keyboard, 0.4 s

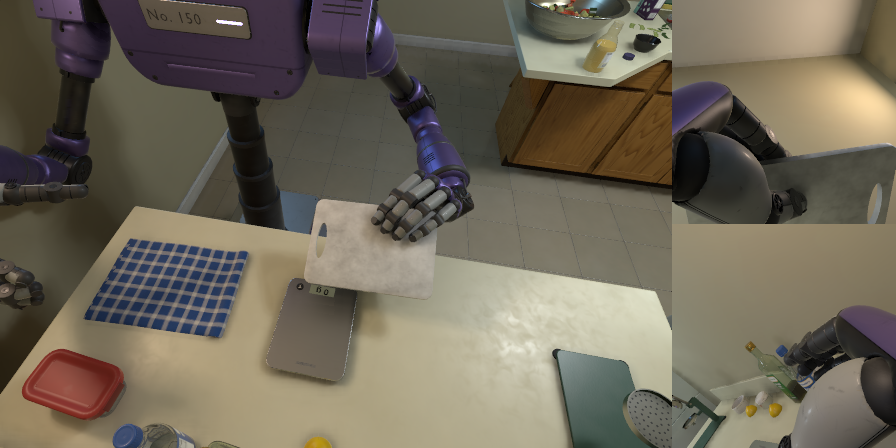R -487 510 377, 98 19 3, 4 -3 -100, 168, tips 26 -19 216, 37 182 218, 7 183 219, -22 184 213, -49 181 180. L 122 642 510, -75 5 -67, 1 100 6, 5, tips 28 -66 217, 37 -99 221, 7 -97 219, -22 -94 212, -48 -95 191. Camera 1710, 2 78 62, 100 -2 0

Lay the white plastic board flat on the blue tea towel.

L> a93 r2 s7 i2 x5
